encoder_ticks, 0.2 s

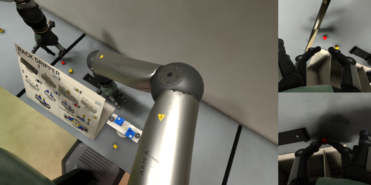R joints 93 -9 -123 85 -56 7 -78, 452 84 885, -1 0 -100, -13 -99 0, 9, tips 0 -14 144, 23 94 136, 0 12 146, -23 90 139. L joints 103 63 -125 98 -69 6 -124, 471 425 945, -7 -3 -100, 38 -93 0, 19, tips 0 19 145, 23 -102 129, 0 -18 146, -23 -102 129. Torso joints 829. Base. Camera 274 -121 1582, 37 10 -93, 51 -85 11
3111,1948,645,3010,1406,2123,1158,9,0,-14,144,23,94,136,0,12,146,-23,90,139,3223,2765,627,3161,1264,2118,632,19,0,19,145,23,-102,129,0,-18,146,-23,-102,129,829,0,0,2048

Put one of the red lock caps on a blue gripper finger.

3167,1987,692,3068,1366,2150,1201,0,0,9,132,23,87,140,0,-23,123,-23,87,141,3223,2765,627,3162,1263,2118,633,20,0,19,145,23,-102,129,0,-18,146,-23,-102,129,829,0,0,2048
